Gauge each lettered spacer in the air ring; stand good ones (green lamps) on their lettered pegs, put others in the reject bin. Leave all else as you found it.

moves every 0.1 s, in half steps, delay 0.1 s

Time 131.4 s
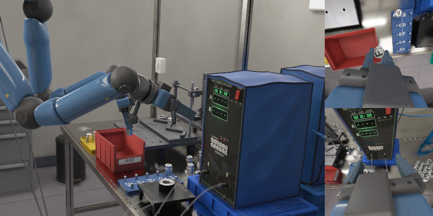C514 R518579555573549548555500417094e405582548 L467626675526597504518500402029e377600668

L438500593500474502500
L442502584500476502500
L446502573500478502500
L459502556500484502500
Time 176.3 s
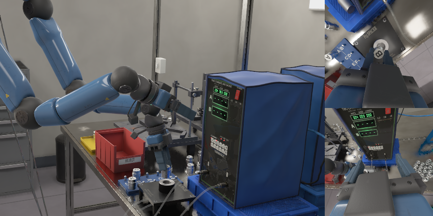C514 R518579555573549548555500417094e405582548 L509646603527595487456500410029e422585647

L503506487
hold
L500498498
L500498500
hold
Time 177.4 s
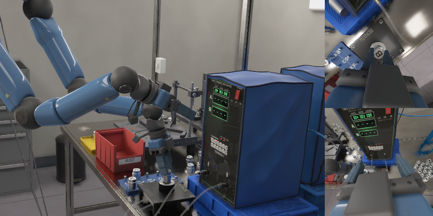C514 R518579555573549548555500417094e405582548 L510649602527595487455500411029e423584646

L498508500
L498508500
L498508500
L498508500
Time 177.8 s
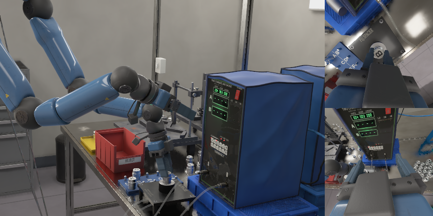C514 R518579555573549548555500417094e405582548 L510651601527595486455500411029e424584645

L498508500
L498508500
L498506500
L498504500
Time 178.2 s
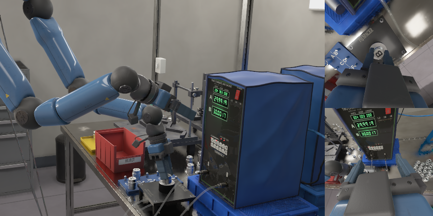C514 R518579555573549548555500417094e405582548 L510653601527595486455500411029e424584645

hold
L498502500500502500500
hold
hold
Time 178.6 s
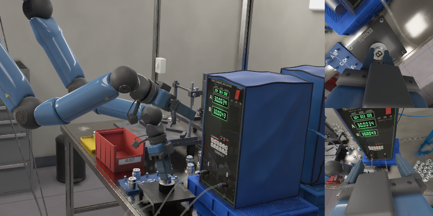C514 R518579555573549548555500417094e405582548 L510653601527595486454500411029e424584645

hold
hold
hold
hold
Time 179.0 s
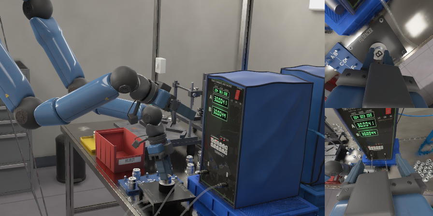C514 R518579555573549548555500417094e405582548 L510653601527595486454500411029e424584645

hold
hold
hold
L498482500
L500462502
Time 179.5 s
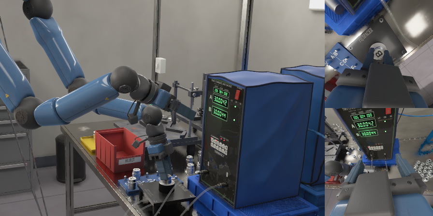C514 R518579555573549548555500417094e405582548 L510653601527595486454500411029e423584645

L507440515500498500500
L513440534500494498500
L521458561500490498500
L530482584500486500500
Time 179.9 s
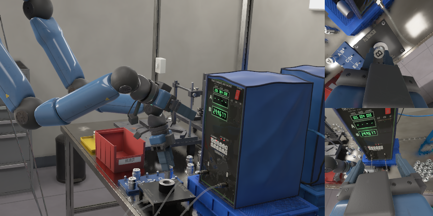C514 R518579555573548548555500417094e405582548 L512642607528595487457500410029e423585649

L532510591500484500500
L527532588500482500500
L517544582500482500500
L512548575500482500500
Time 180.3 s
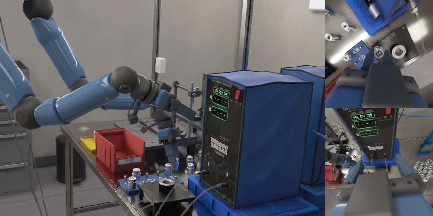C514 R519579555573549548555500417094e405582548 L518647626528595490468500405029e425586655

L507544562502484500500
L504536548502488500500
L504526536500492498500
L503518524500494498500
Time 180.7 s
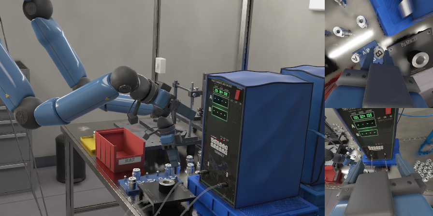C514 R518579555573549548555500417094e405582548 L520656639529595494479500402029e426586659

L502508512500496500500
hold
L500496500
hold
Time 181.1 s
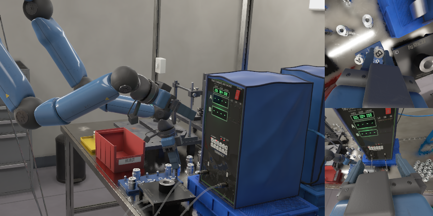C514 R518579555573549548555500417094e405582548 L521658641530595494481500402029e426585659

L498498500
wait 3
L500500500
L500504500
L500506500
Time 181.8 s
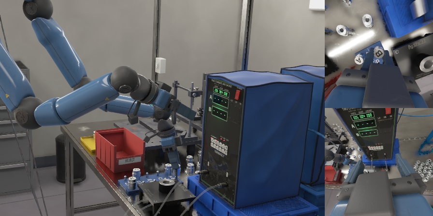C514 R518579555573549548555500417094e405582548 L521659641530595494481500402029e426585659

L498508498
L498508498
L498508500
L498508500
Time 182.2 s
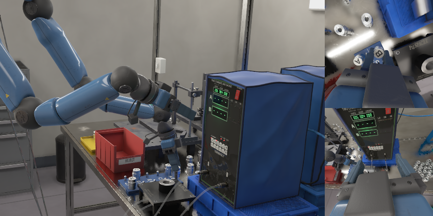C514 R518579555573549548555500417094e405582548 L521661641530595494481500402029e427585659

L498508500
L498508500
L498508500
L498508500
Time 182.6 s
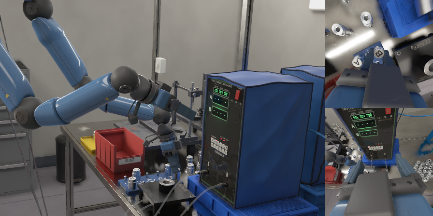C514 R518579555573549548555500417094e405582548 L521663641530595494481500402029e428585659

L500508500
L500508500
L500506500
L498506500
